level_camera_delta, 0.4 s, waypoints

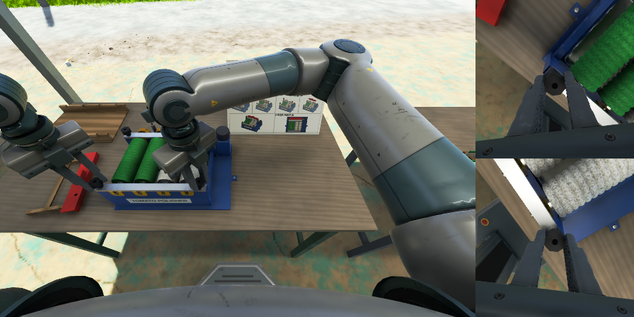R -105 420 243, 0 100 0, 65 0 76, 27. L -391 421 244, 0 100 0, 64 0 77, 27. Base. Head 0 52. Camera 567, 0 79 61, 100 0 0

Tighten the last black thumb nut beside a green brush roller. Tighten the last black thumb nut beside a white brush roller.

R500501502501626500473 L500500498500624500473 B500500500 E501500
